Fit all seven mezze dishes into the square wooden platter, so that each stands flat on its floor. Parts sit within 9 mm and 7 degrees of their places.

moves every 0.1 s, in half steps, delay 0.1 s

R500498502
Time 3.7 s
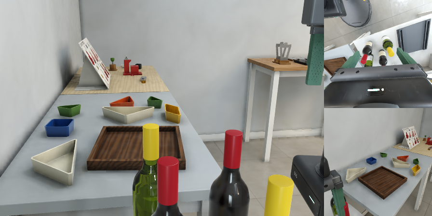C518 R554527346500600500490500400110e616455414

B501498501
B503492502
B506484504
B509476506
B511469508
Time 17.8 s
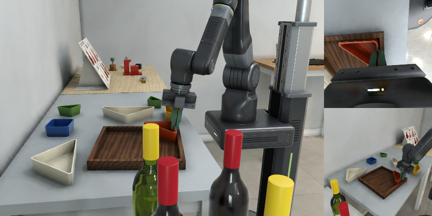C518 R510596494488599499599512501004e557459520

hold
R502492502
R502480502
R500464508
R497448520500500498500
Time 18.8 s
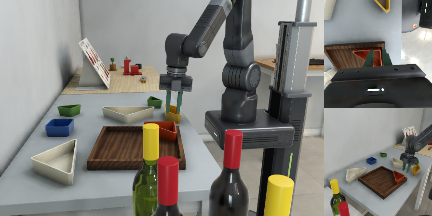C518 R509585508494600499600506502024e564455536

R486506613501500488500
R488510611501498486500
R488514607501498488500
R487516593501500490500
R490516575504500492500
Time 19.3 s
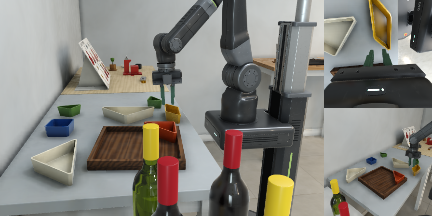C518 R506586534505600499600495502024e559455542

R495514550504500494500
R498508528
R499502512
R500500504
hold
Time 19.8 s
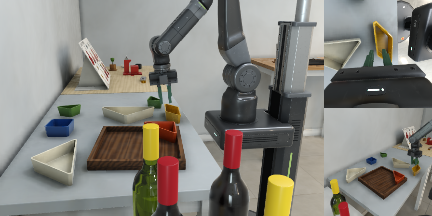C518 R504589549511599500599489502024e552456544

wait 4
R502500498
hold
hold
hold
R500514502500498498500
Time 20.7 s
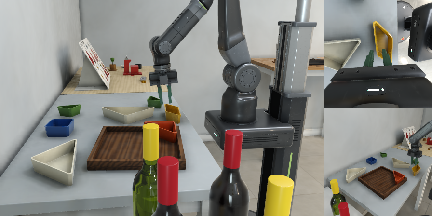C518 R504589549511599500599489502024e552456544

R500530502
R498540502
R500538502
R502530502
R502518500
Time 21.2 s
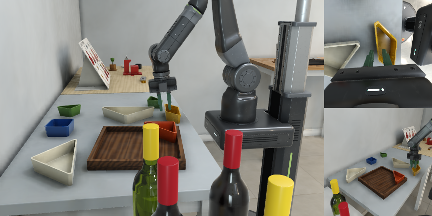C518 R504598549512599500599488503024e544459543

R500508500
hold
hold
R502498500
hold
hold
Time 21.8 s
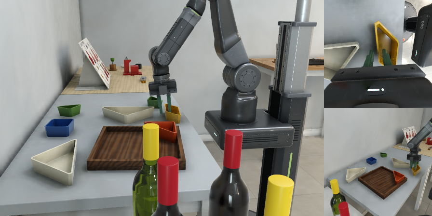C518 R504600549512599500599488503024e541460542

R500500500500500500476
hold
hold
hold
hold
hold
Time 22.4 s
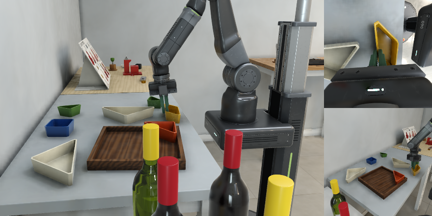C518 R504600549512599500599488503003e541460542

R502490500
R502476498
R501454490
R501428474
R499420450
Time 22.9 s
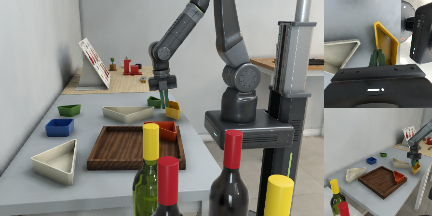C518 R504593548511599500599489503003e546458543

R496434426
R495458408
R495480402
R495494400
R495500400500502500500
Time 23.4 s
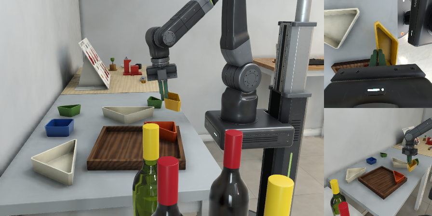C518 R502580526511599501599489503003e559455540

R493502398
R495502398
R495500400
R495500400
R495502400
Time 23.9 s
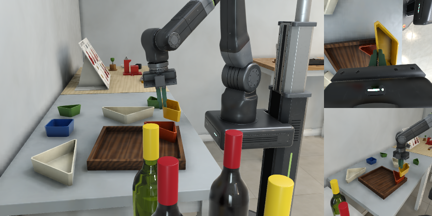C518 R501580502511599501599489502003e555458530

R493502400498502500500
R493504404
R495506408
R498508418
R497508436
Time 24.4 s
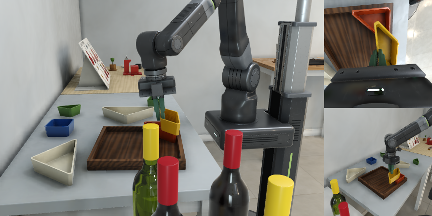C518 R499582473511599501599489501003e550463516

R498506458
R499502480
R502500494
hold
hold
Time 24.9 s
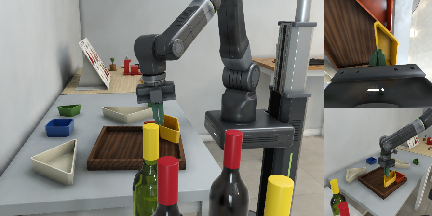C518 R498583465511599500599489501003e548466510

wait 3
R502496504
hold
hold
R500498504
hold
R502500502
R502512502
R502526500500500498500
R502538500
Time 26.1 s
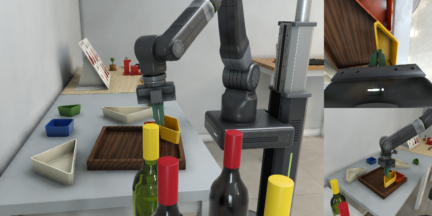C518 R498584465511599500599489501003e547466509

R502544502
R502540504
R502530502
R500520502
R502510502
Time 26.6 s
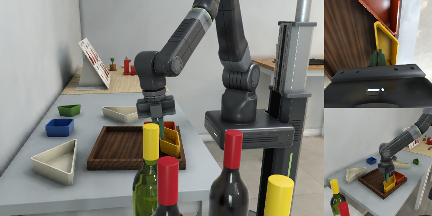C518 R498595465512599500599488501003e543470504

R502504502
hold
hold
R502500502500500500521
hold
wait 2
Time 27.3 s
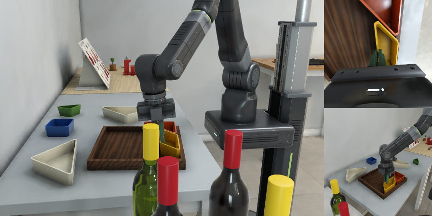C518 R498597465511599500599489501003e543471503

hold
hold
R500492504
R500480504
R500462508
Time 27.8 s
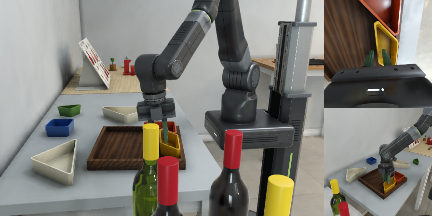C518 R498596465512599500599488501024e543471503

R499446520
R496446544500502500500
R494464572
R491482595500504500500
R488492605500506500500
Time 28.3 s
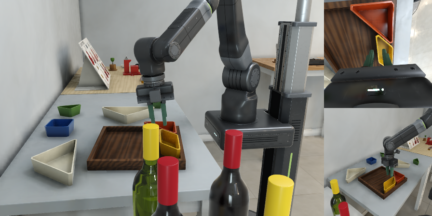C518 R497585476512599500599488500024e547465513

R488496611
R488498613502504500500
R488500611502506500500
R488500611
R488498611500504502500
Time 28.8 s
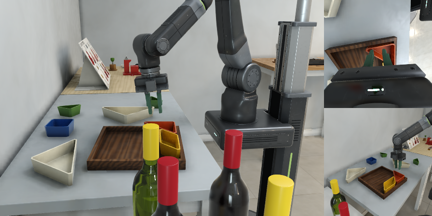C518 R494585505512599499599488495024e548460527

R490498611502506502500
R490498613502506500500
R488500611502504500500
R486500611500504500500
R486498611500504500500
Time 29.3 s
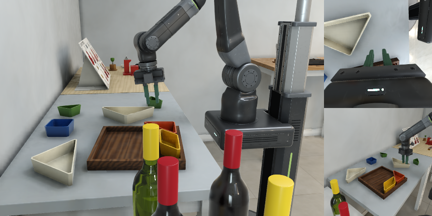C518 R491585535512599499599488491024e547458538

R488498611502504500500
R488498611502504502500
R488500611502506502500
R486504611502506500500
R486508609502504500500
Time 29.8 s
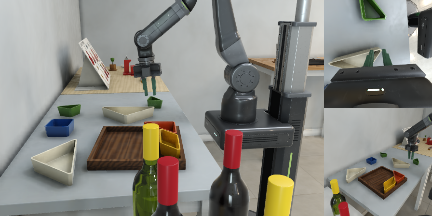C518 R488584565511599498598489486024e544459549

R488514605502504500500
R491516593502504500500
R490514573
R495510548502502500500
R497506524
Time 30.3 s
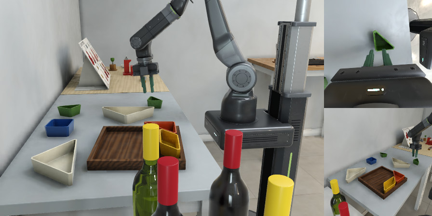C518 R485588589511599498598488483024e535463560

R501502510
hold
hold
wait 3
R502500496
hold
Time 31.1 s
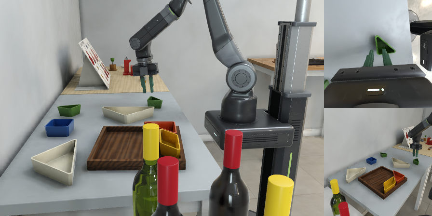C518 R485589591512599499598488482024e534463561

hold
R502498498
hold
R502502498
R502514500
R502530500498500502500
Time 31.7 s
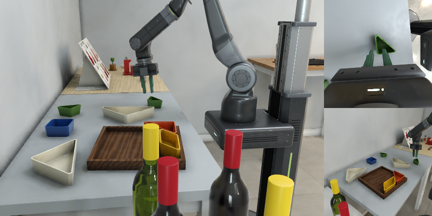C518 R485589590512599499598488482024e534463561

R502540500
R502542500
R502532500
R502520498
R502508498
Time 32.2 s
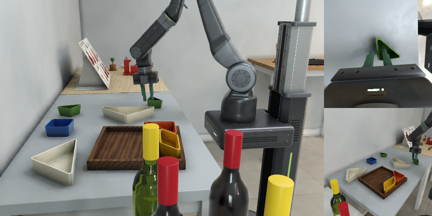C518 R485598591511599498598489483024e527467563

hold
hold
R502498500500500500476
hold
hold
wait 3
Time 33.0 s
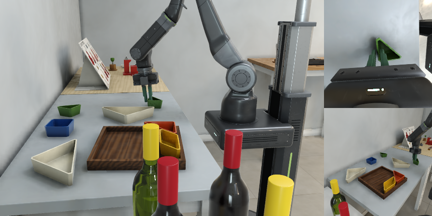C518 R485600591511599498598489483004e527468563

R502496498
R502484498
R502466494
R503440480500504500500
R504420460500506500500
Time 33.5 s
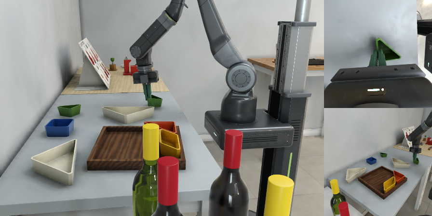C518 R485596590511599498598489483003e529466562

R504424430500510500500
R505444408500514500500
R505470398500516500500
R504490394500516500500
R504498392500516500500
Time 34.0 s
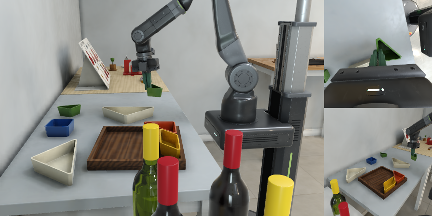C518 R485581571510599497596489472003e544459553

R504500392498516500500
R506500392498516500500
R506500392498516498500
R504500392498516498500
R504502392500516500500
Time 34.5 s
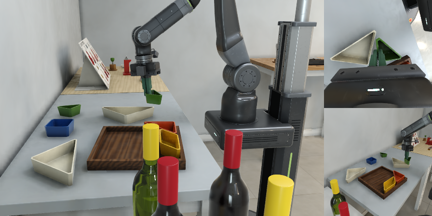C518 R486580542510599496590489459003e547458543

R504502392500518500500
R504500392498518500500
R504500392498516500500
R504502392498516500500
R504502392498516500500
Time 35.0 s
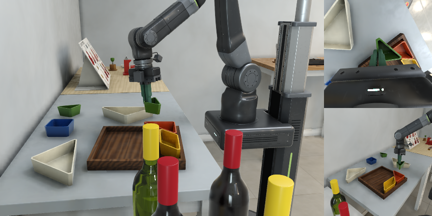C518 R487580513509599495583489445003e547459533

R504502394498516500500
R502506396500516500500
R503508404500516500500
R504510420498512500500
R503508442498508500500
